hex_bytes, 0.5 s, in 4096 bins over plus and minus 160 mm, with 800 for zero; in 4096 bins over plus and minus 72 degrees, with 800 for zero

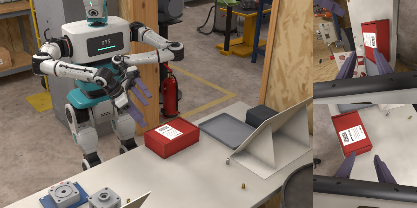R -74 795 1291, 54 83 10, 18 0 -98, 55. L -56 808 1497, 57 47 -67, -31 88 36, 50. Base. Camera 1812, -1 49 87, 100 2 0

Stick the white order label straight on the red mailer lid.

done
